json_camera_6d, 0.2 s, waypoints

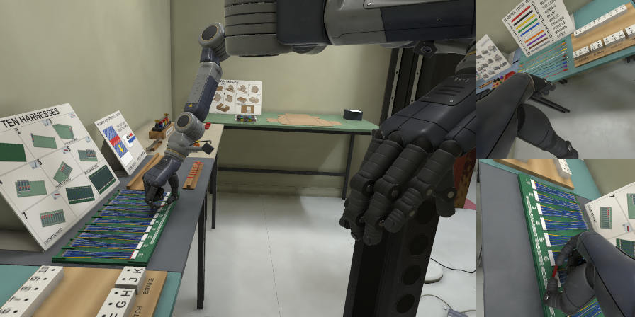R -206 134 894, -4 96 29, -63 20 -75, 11, tips 17 27 107, 18 64 108, 6 43 73, -10 40 64, -21 39 58. L 163 54 324, -4 96 28, 94 -6 33, 96, tips 15 12 123, 21 -106 124, 4 -106 125, -13 -107 122, -28 -104 102. Base. Camera 411, 4 -96 -28
{"right": {"position": [-0.206, 0.134, 0.894], "rotation": [0.772, 0.212, -0.599, -0.634, 0.198, -0.748], "gripper": 0.011, "thumb": [0.017, 0.027, 0.107], "index": [0.018, 0.064, 0.108], "middle": [0.006, 0.043, 0.073], "ring": [-0.010, 0.040, 0.064], "little": [-0.021, 0.039, 0.058]}, "left": {"position": [0.163, 0.054, 0.324], "rotation": [-0.329, -0.281, 0.902, 0.943, -0.055, 0.327], "gripper": 0.096, "thumb": [0.015, 0.012, 0.123], "index": [0.021, -0.106, 0.124], "middle": [0.004, -0.106, 0.125], "ring": [-0.013, -0.107, 0.122], "little": [-0.028, -0.104, 0.102]}, "base": [0.000, 0.000, 0.000]}

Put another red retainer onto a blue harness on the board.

{"right": {"position": [-0.214, 0.146, 0.852], "rotation": [0.864, 0.179, -0.471, -0.502, 0.227, -0.834], "gripper": 0.011, "thumb": [0.017, 0.027, 0.106], "index": [0.018, 0.063, 0.108], "middle": [0.006, 0.043, 0.073], "ring": [-0.010, 0.040, 0.065], "little": [-0.021, 0.039, 0.058]}, "left": {"position": [0.163, 0.054, 0.324], "rotation": [-0.329, -0.282, 0.901, 0.944, -0.056, 0.327], "gripper": 0.096, "thumb": [0.015, 0.012, 0.123], "index": [0.021, -0.106, 0.124], "middle": [0.004, -0.106, 0.125], "ring": [-0.013, -0.107, 0.122], "little": [-0.028, -0.104, 0.102]}, "base": [0.000, 0.000, 0.000]}
